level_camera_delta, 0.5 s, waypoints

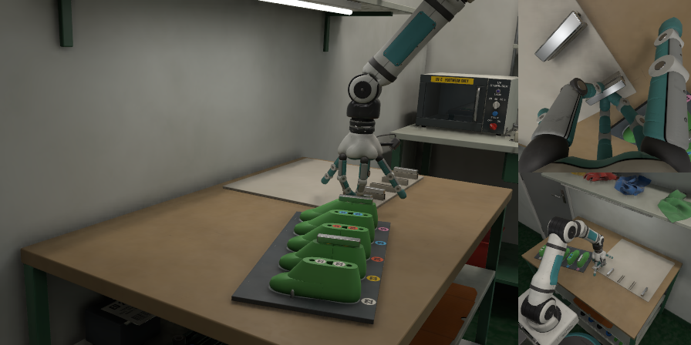R 250 342 1252, 0 100 0, -55 0 -84, 11, tips 0 -14 146, 103 -33 138, 7 11 146, -7 11 147, -103 -34 138. Base. Camera 385, 1 23 97, 100 -3 0

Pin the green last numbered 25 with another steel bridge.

R494422476500496499489t500511494i497501502m496492495r505491494l503501502 B500500500
